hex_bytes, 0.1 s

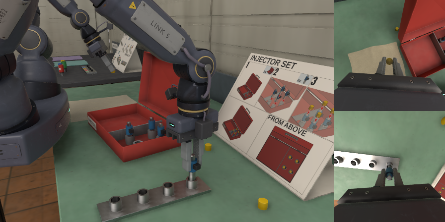R 53 313 539, 0 100 0, 81 0 59, 21. L -232 197 1125, 50 87 3, 7 0 -100, 18. Base. Camera 382, 0 33 94, 100 1 0

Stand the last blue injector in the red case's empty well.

8118057017F77FC80FE29800800800800800800E90800800800
